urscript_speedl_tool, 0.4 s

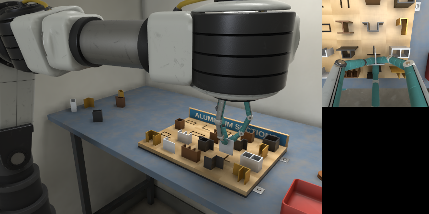R 174 334 630, 0 100 0, 30 0 -96, 2, tips 0 -6 199, 6 4 199, -8 5 199. Base. Camera 1217, -1 35 94, 100 2 0

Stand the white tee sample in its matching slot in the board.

speedl(in_tool([-0.001, -0.001, 0.001, 0.00, 0.00, 0.00]), a=5)
rq_move(255)
set_thumb([0.000, 0.000, 0.000])
set_index([0.000, 0.000, 0.000])
set_middle([0.000, 0.000, 0.000])
set_base([0.000, 0.000, 0.000])
